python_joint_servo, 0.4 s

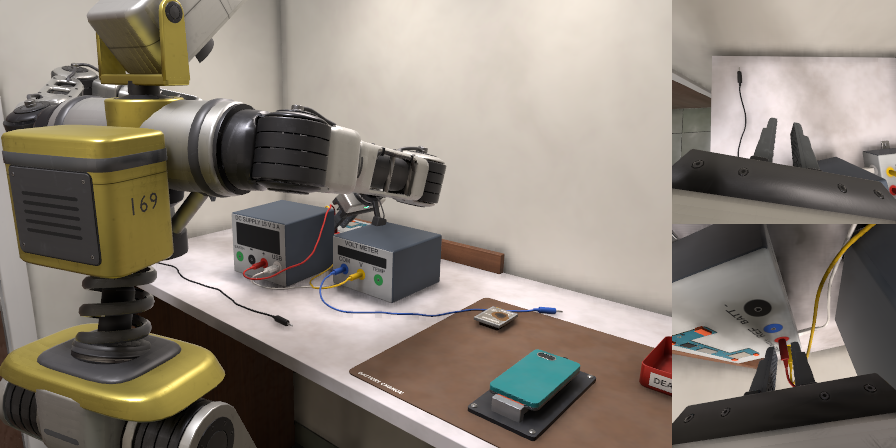R joints 74 18 -82 53 -72 47 -46, 635 -15 77, 28 66 -70, -92 40 0, 21. L joints 107 42 -109 115 -106 96 127, 450 233 160, 28 41 -87, 82 -57 0, 21. Torso joints 382. Base. Camera -564 -571 435, 87 41 -26, 43 -90 0
right.servo_j([1.300, 0.319, -1.433, 0.923, -1.255, 0.822, -0.808])
right.gripper.move(0.021)
left.servo_j([1.862, 0.726, -1.898, 2.000, -1.844, 1.679, 2.214])
left.gripper.move(0.021)
torso.move(0.382)
base.move(0.000, 0.000, 0.000)

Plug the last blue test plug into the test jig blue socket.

right.servo_j([1.390, 0.507, -1.457, 1.158, -1.289, 0.891, -0.692])
